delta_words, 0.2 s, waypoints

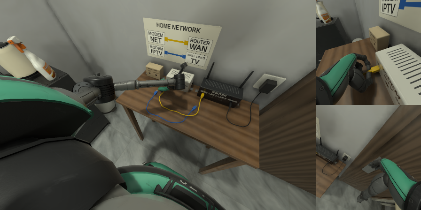R 535 3 107, 0 100 0, 48 0 88, 96, tips 15 -12 123, 21 106 124, 4 106 125, -13 107 122, -28 104 102. L 42 497 515, 21 89 40, 88 0 -48, 0, tips 19 -39 106, 24 -56 109, 7 -45 63, -10 -42 57, -22 -41 52. Base. Head 29 48. Camera 521, -4 80 60, 100 4 0

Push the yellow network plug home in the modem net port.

R right 0 L right 3 up 1 away 1 tipaway 0 open 1t501490495i497510493m500500500r500500500l500500500 B500500500
